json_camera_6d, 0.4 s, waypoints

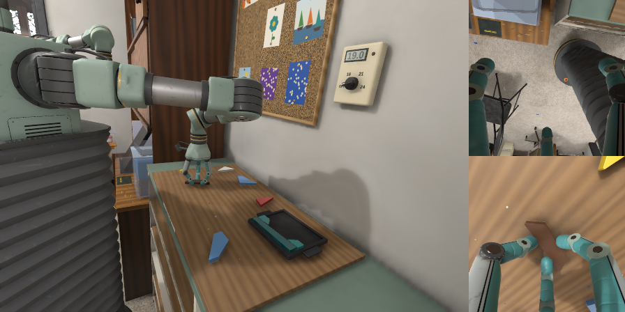R -141 93 842, -8 95 30, 80 -12 59, 30, tips 0 -23 147, 21 11 147, -19 11 147. L -548 -250 948, -8 95 29, 91 19 -37, 142, tips 0 82 147, 71 -41 147, -71 -41 147. Base. Camera 374, 8 -95 -29
{"right": {"position": [-0.141, 0.093, 0.842], "rotation": [-0.594, -0.281, 0.754, 0.801, -0.118, 0.587], "gripper": 0.030, "thumb": [0.000, -0.023, 0.147], "index": [0.021, 0.011, 0.147], "middle": [-0.019, 0.011, 0.147]}, "left": {"position": [-0.548, -0.250, 0.948], "rotation": [0.407, -0.233, 0.883, 0.910, 0.186, -0.370], "gripper": 0.142, "thumb": [0.000, 0.082, 0.147], "index": [0.071, -0.041, 0.147], "middle": [-0.071, -0.041, 0.147]}, "base": [0.000, 0.000, 0.000]}

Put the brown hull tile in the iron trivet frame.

{"right": {"position": [-0.130, 0.060, 0.823], "rotation": [-0.483, -0.287, 0.828, 0.872, -0.075, 0.483], "gripper": 0.015, "thumb": [0.000, -0.020, 0.146], "index": [0.014, 0.008, 0.144], "middle": [-0.014, 0.011, 0.146]}, "left": {"position": [-0.548, -0.250, 0.948], "rotation": [0.407, -0.234, 0.883, 0.910, 0.186, -0.370], "gripper": 0.142, "thumb": [0.000, 0.082, 0.147], "index": [0.071, -0.041, 0.147], "middle": [-0.071, -0.041, 0.147]}, "base": [0.000, 0.000, 0.001]}
